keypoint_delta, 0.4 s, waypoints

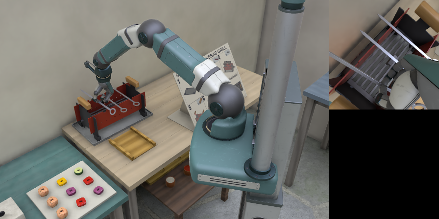R -331 899 1294, -51 79 -34, 57 61 55, 0, tips 18 37 106, 19 51 108, 7 44 66. Base. Camera 1042, -1 59 81, 100 2 0

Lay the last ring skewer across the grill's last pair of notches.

R502501496498501503499501502t500503499i500497499m500500500 B500500500
